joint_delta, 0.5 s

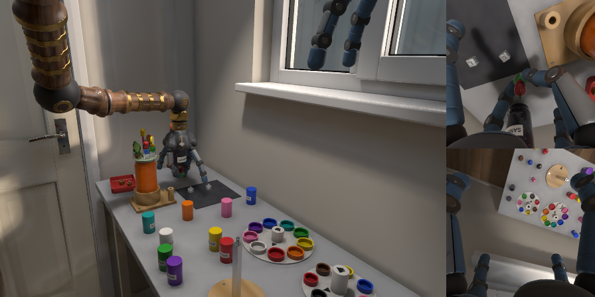R joints 19 88 -82 106 90 -98 -3, 585 65 527, 0 0 -100, 0 100 0, 195, tips 0 -110 179, 109 0 179, 0 109 179, -109 0 179. L joints -61 -42 92 82 42 -85 12, 289 791 82, 0 1 -100, -66 -75 0, 13, tips 0 16 179, 116 0 177, 0 -17 179, -117 0 176. Torso joints 587. Base. Camera 294 -323 528, 14 94 -30, 99 -14 1

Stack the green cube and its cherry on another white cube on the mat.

R500500500501500500501500 L464492482495514514438487t500493496i500500500m500511494r500500500 B500500500
